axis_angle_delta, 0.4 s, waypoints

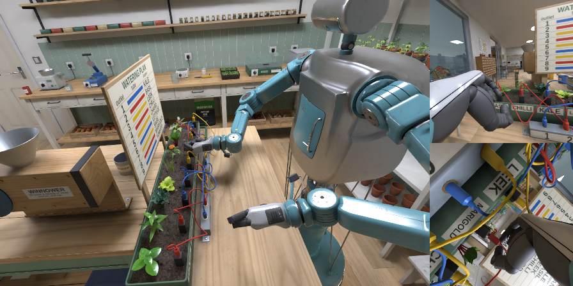R 612 -113 150, 66 -75 -5, 75 66 0, 4, tips 17 31 106, 19 56 108, 6 43 74. L 443 334 170, 63 -43 -65, -76 -50 -41, 12, tips 17 -28 106, 17 -66 108, 6 -44 74. Base. Camera 481 696 652, 1 -84 -54, -100 3 -7

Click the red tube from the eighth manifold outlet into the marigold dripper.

right position: 0.0 0.0 0.0; gripper: 0.0; thumb: 0.1 1.0 -0.4; index: 0.2 -1.1 -0.6; middle: 0.0 0.0 -0.2
left gripper: 1.2; thumb: 0.0 0.1 0.0; index: 0.0 0.0 0.0; middle: 0.0 0.0 -0.1
base: 0.0 0.0 0.0
